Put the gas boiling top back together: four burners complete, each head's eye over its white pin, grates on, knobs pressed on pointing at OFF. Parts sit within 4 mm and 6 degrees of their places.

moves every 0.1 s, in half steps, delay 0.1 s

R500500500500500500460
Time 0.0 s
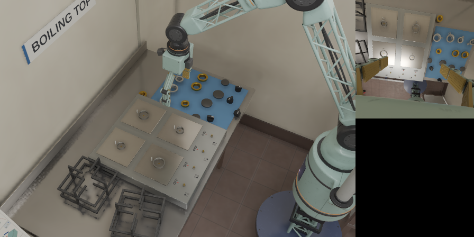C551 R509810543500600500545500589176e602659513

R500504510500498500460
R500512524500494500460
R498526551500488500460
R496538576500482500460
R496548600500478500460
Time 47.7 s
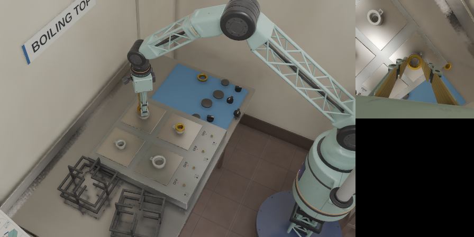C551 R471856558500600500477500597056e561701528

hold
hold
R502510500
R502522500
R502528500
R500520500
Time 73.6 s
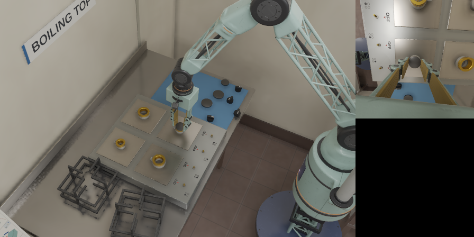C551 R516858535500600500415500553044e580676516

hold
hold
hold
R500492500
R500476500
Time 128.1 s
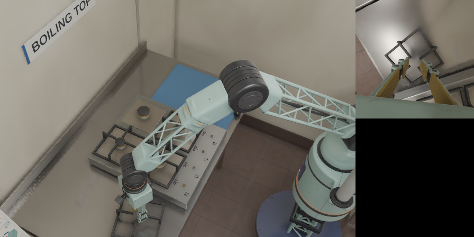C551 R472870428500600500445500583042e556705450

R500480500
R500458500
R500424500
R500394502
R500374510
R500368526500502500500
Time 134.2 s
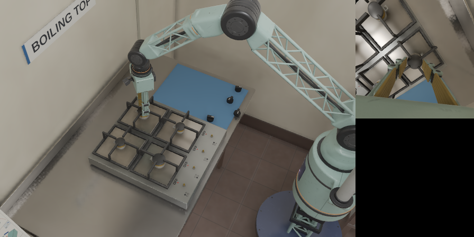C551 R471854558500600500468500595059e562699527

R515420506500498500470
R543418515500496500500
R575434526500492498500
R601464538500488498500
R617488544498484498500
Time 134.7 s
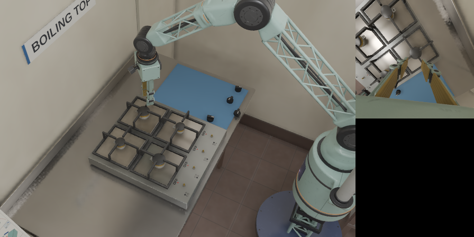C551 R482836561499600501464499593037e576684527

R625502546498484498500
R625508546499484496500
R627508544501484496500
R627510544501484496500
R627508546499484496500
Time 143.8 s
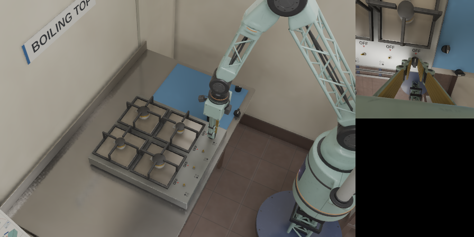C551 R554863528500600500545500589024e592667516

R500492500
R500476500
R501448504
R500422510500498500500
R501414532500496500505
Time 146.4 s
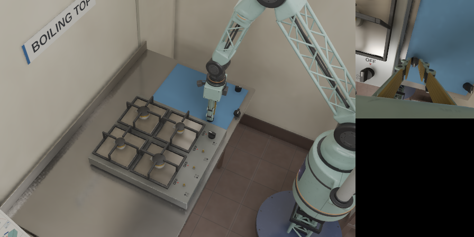C551 R555878566501600500533500595029e587682546

hold
hold
hold
R500500500
R500484500
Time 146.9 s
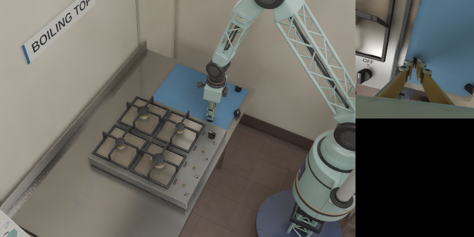C551 R555878566500600500533500595011e587682546

R500462500
R500426498
R497402496500498500500
R493386483500486500500
R488386465500472498500
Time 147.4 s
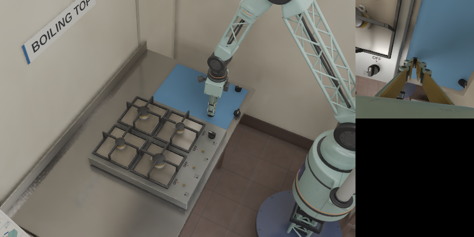C551 R555862565499600500531500595010e600668538

R480406438500452498500
R473430419500434498500
R468460406498424498500
R467480400497420496500
R463492399496416499500
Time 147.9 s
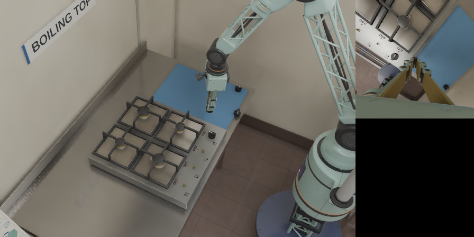C551 R549843548500600502481498598010e606658519

R465498398496416499500
R467500398496416501500
R467500398496418501500
R465500398496416501500
R465500398496416501500
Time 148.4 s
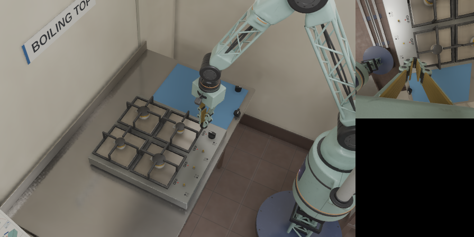C551 R540842522500600502421499561010e602658504

R465500396496416499500
R467498396496416499500
R465500398496416501500
R467500398494418501500
R467500398496418501500
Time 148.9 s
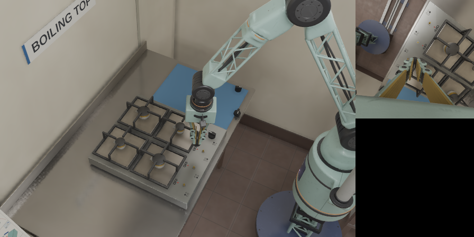C551 R532842497500600502400501491010e597660490

R465498398496416501500
R465500396496416501500
R467502400496418499500
R468512406496424501500
R473524419496434501500
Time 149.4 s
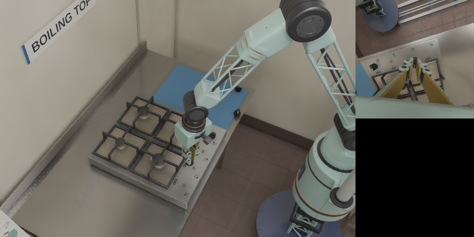C551 R523842472501600502431502427010e593663475

R483552444496456501500
R489572469496476501500
R494570489496490503500
R499552496
R502528500
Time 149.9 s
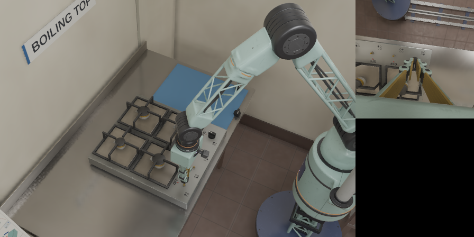C551 R520855462501600501454501411010e582672470

hold
hold
hold
R500502500
hold
R500502500
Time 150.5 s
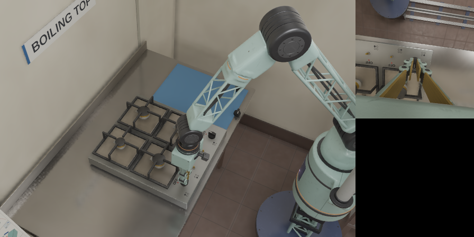C551 R520857462500600500454500411010e581672470

R500508500
R500516500500498498500
R500520500
R500518500500500500500
R500514500
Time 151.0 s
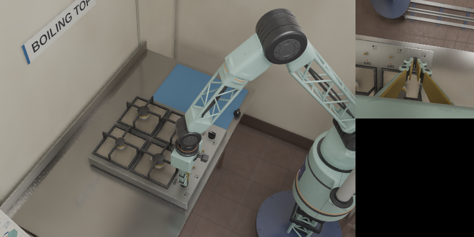C551 R520861462501600500455501411010e579675470

R502512500
hold
R500502500
hold
hold
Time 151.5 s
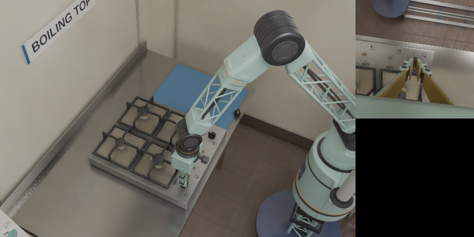C551 R520863462500600500455500411010e578676470

R500504500
R500506500
R500510500
R500512500
R500518500
R500522500
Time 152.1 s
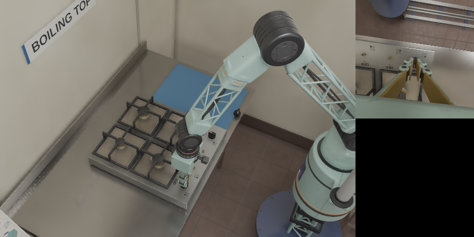C551 R520863462500600500455500411010e577676470

R500526500
R500530500
hold
R500526500
R500514500
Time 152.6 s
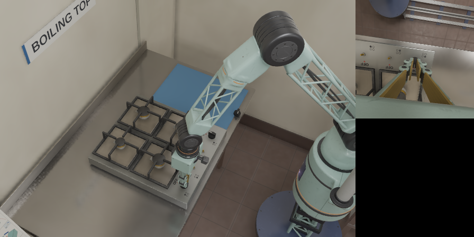C551 R520863461500600500455500411010e577676470

R500502500
R500498500
hold
R500496500
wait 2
R500500500
hold
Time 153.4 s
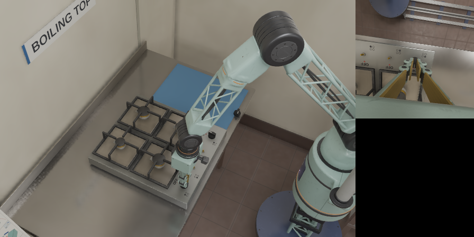C551 R520863461500600500455500411010e577676470

hold
hold
R500500500500500500514
hold
hold
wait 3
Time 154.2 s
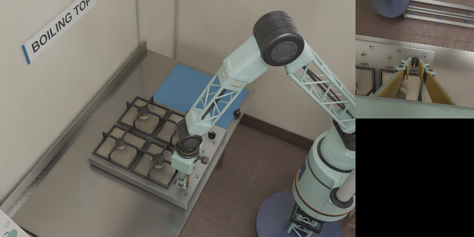C551 R520863461500600500455500411025e577676470

R500494500
R500478500
R500452502
R503424508500504500500
R512412524500512498504
R527420552500526498500
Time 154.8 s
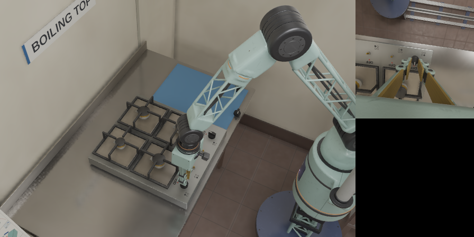C551 R520852462499600500453500412025e587668472

R540446581500540498500
R549474603500552498500
R556494617500558498500
R559506622502562498500
R560508622502562498500
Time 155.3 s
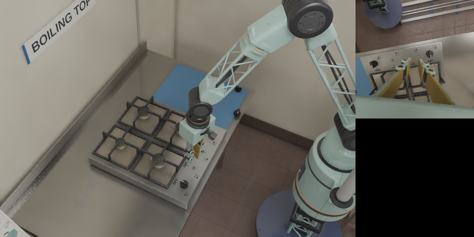C551 R531842486499600499422499437029e598659488

R559510622504562497500
R561510624504562497500
R560510622504562497500
R559510622504562497500
R559510622503560495500
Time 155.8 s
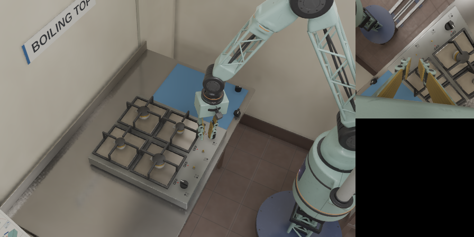C551 R546845517499600498401498488029e604657507

R559510622505560495500
R560510622506562497500
R560510620506562497500
R560510622506562497500
R559512624505562495500
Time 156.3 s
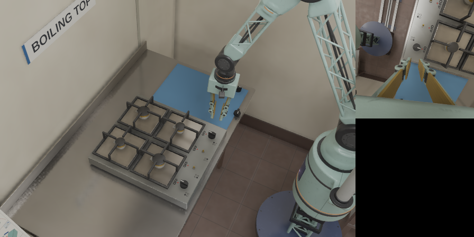C551 R561847547499600498409500541029e611657526

R561510624503562495500
R559510624504562497500
R559510622506562497500
R559510622506560497500
R559512624505560495500
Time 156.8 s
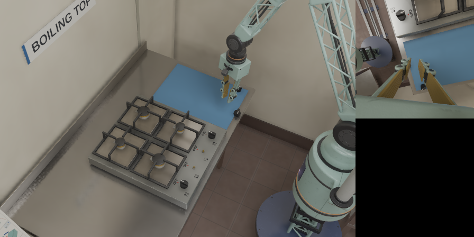C551 R576849578499600498443501582029e620660546

R561512624505562495500
R559510622505562495500
R558514618506560497500
R555524611506554497500
R543542592506544497500
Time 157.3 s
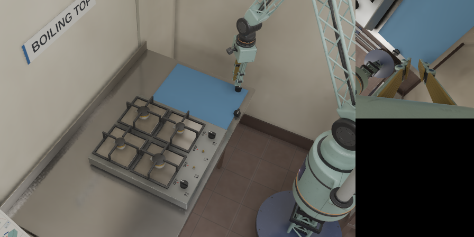C551 R591852609499600498493502600029e628666565

R528564558504528497500
R515574528504514497500
R506566509
R500544502506502499500
R498524500
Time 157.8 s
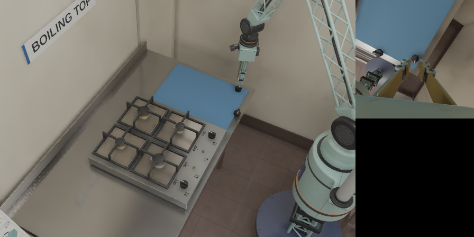C551 R596866619500600498512502599029e625676577

hold
R500502500
hold
hold
hold
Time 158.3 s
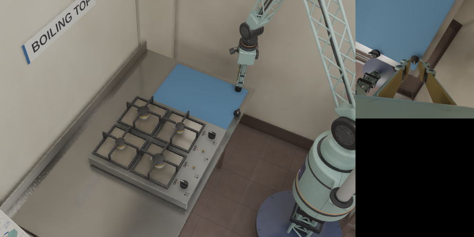C551 R596868619500600500512500599029e624677578

R500518500
R502538500
R500550500
R500544500500500500471
R500528498
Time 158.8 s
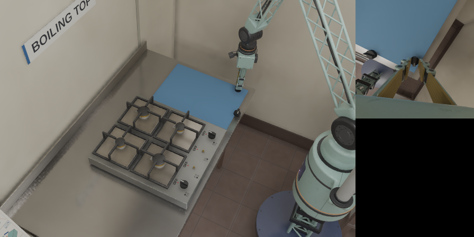C551 R596877619500600500512500599029e621683582

hold
hold
hold
hold
R500496500
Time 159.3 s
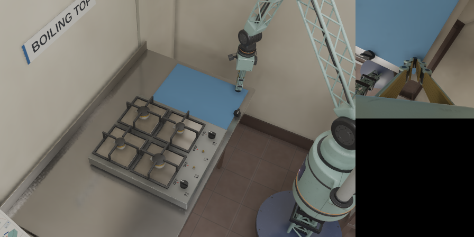C551 R596878619500600500512500599011e620684583

R500482500500498500500
R497466494500496500500
R487446472500484500500
R473434448500468500500
R460436417500452498500
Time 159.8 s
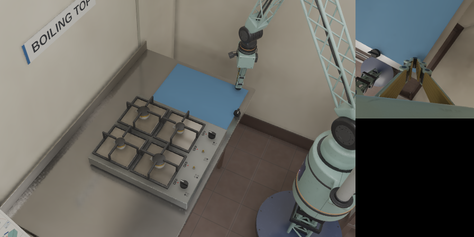C551 R594868614499600501500499600010e622676574

R451448399498442498500
R445462387498436498500
R445468385496432501500
R444476383496430501500
R444480383494430501500
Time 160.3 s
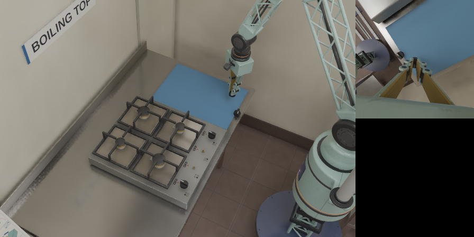C551 R580858586501600502447498585010e615665552

R444484380494432501500
R444486381494432501500
R444488380494430501500
R442486380494430501500
R442486382494430501500
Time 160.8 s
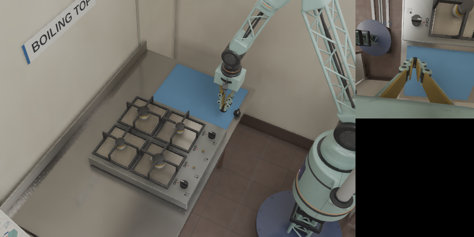C551 R566854556501600502408500538010e607661531

R444486381494430501500
R444488381494430501500
R444488380494430501500
R442488380496430501500
R442488380494430501500
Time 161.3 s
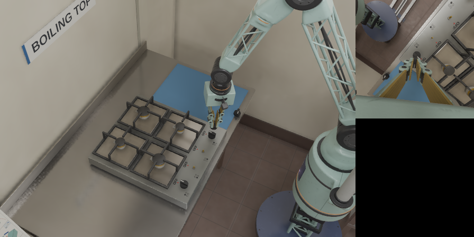C551 R552850526501600502403501477010e601660510

R442486380494430501500
R442488382494432501500
R442488382494432501500
R444490383494432501500
R449492397494440501500
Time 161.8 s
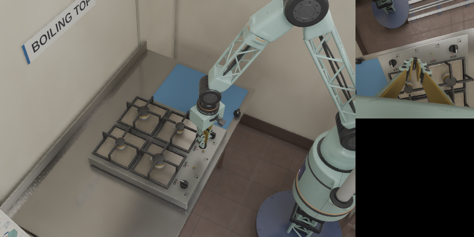C551 R537847497501600502433502426010e596660491

R457502414494450501500
R473528444494468501500
R485550470494482501500
R494554491
R500544500
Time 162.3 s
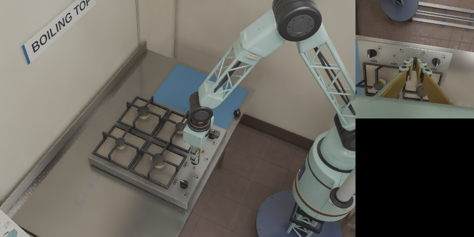C551 R531854483501600500455501411010e588666484

R500526502
R498512500500500502500
R500502500
R500500500
hold
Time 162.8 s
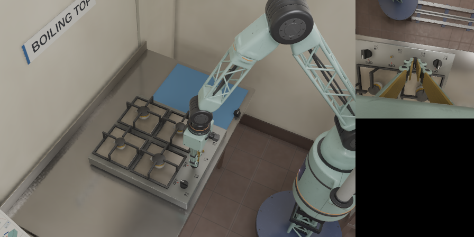C551 R531857484500600500455500411010e586668484

hold
R498508500
R498516500500502500500
R498520500
R500518500
R500516500
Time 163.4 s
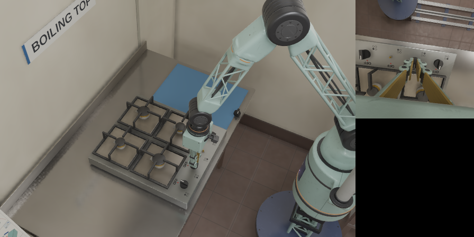C551 R531860484501600500454500411010e583670484

R500514500
hold
hold
hold
R500504500
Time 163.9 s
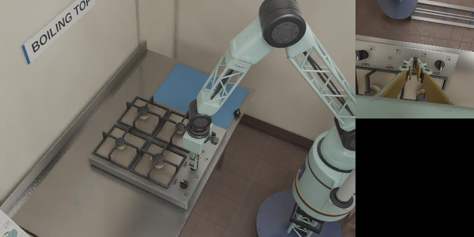C551 R531862484501600500454500411010e581671484

R500508500
R500512500
R500510500
R500514500
R500518500
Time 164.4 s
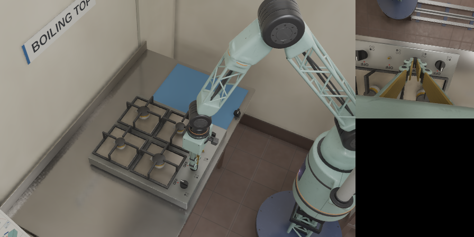C551 R531863484500600500454500411010e581672484

R500522500
R500526500
R500526500
R498524500
R498512500
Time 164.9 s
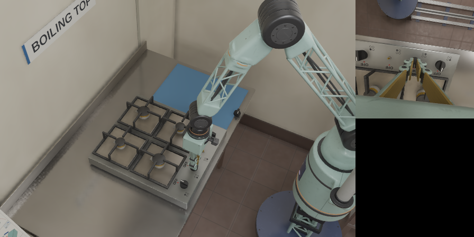C551 R531864484500600500454500411010e580672484

R498498500
R498496500
R498494500
hold
hold
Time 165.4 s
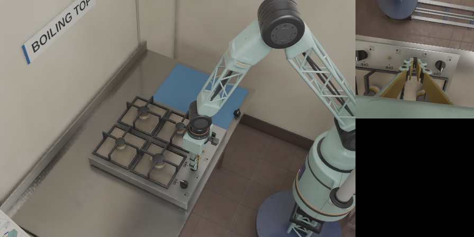C551 R531864484500600500454500411010e581672484

R500500500
hold
hold
hold
R500500500500500500514
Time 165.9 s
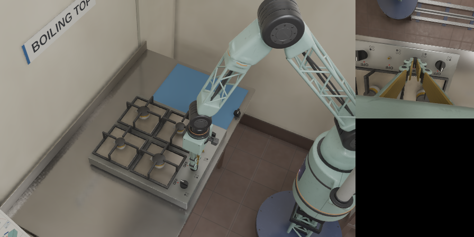C551 R531864484500600500454500411010e581672484

hold
hold
hold
hold
hold
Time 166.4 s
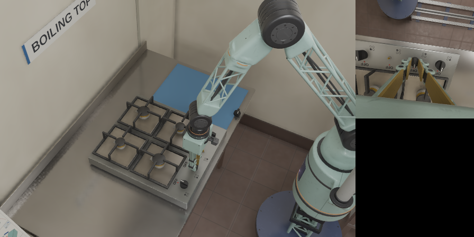C551 R531863484500600500454500411025e581672484

R500496500
R500480500
R500458502
R503432506500502500500
R513424520500508500504
R532428545500520502500
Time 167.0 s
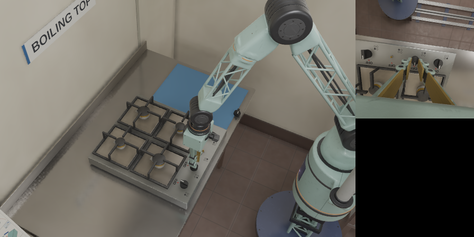C551 R531854485500600500454500411025e591664485

R550442573501532504500
R564458593503542504500
R567466600503546504500
R569472602503546504500
R572470604503546504500
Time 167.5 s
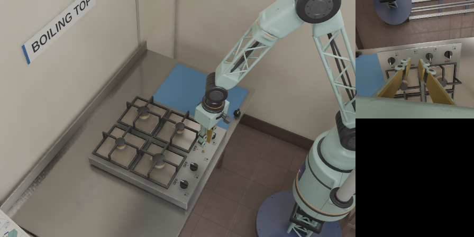C551 R545841505495600501428497431029e609653498

R572470604502546502500
R572470606504546501500
R572472606504546501500
R572470604505546503500
R572470604503546504500
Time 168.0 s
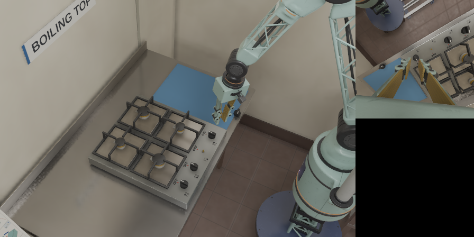C551 R563833531491600502407492464029e628646509

R572470604503546504500
R572470606503546504500
R572472606503546504500
R572472604503546504500
R569478598500544502500
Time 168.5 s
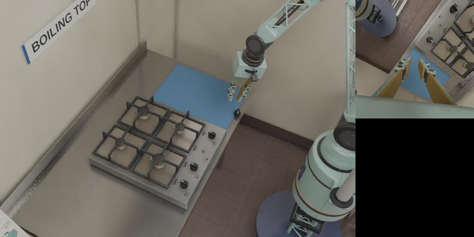C551 R581825557486599505401486504029e646642517

R559488588502538502500
R547506567502528500500
R529528540504516497500
R513544518504508497500
R503546506
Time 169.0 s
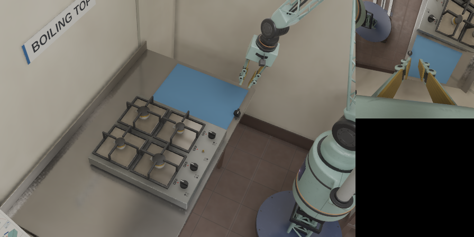C551 R593826574484598507406483528029e648643524

R502538502
R500522502
R500508500
hold
hold
